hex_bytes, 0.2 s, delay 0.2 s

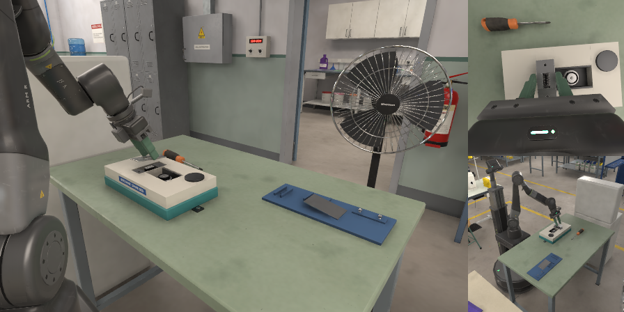R -236 270 781, 33 88 33, 75 -4 -66, 40. Base. Camera 371, 0 33 94, 100 -1 0

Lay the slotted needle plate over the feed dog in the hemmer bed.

7FC802807800800800AA5800800800
